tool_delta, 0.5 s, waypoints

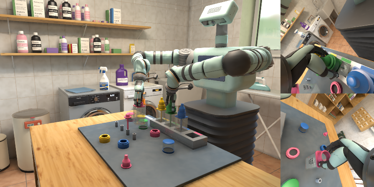R -3 246 996, 0 100 0, -24 0 -97, 33, tips 12 15 104, 18 61 105, 3 61 105. L 161 277 1020, 0 100 -1, 10 -1 -99, 60, tips 13 -2 105, 18 -75 105, 4 -76 105. Base. Camera 1284, 0 19 98, 100 0 0

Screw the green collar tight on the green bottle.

R500500500500500500485t502521495i500486496m501493498 L501498500500500396501t500500500i500500500m500500500 B500500500
